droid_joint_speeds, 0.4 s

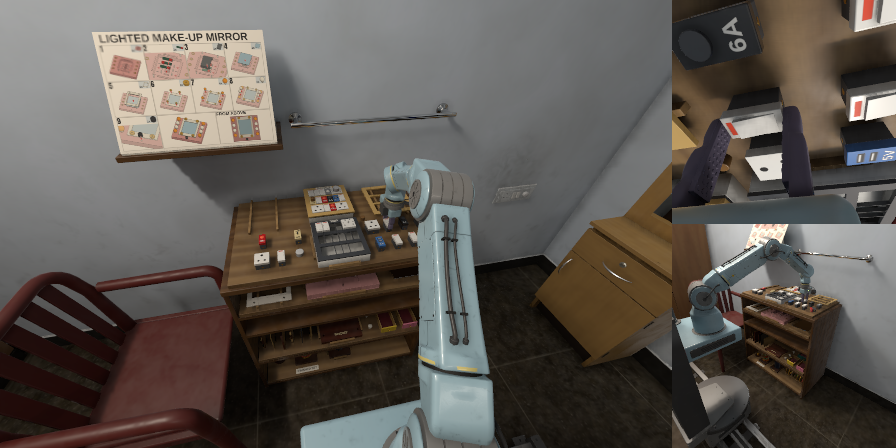R joints 18 55 9 66 -28 70 -119, 694 -154 834, 1 0 -100, -100 -1 -1, 44. Torso joints 439. Base. Head -11 40. Camera 24 169 1437, 76 -14 -64, -19 -98 0

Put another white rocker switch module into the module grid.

[-0.06, -0.12, 0.00, -0.03, -0.04, 0.19, -0.02, 0.52, 0.000, 0.000, 0.000, 0.000, 0.00, 0.00]
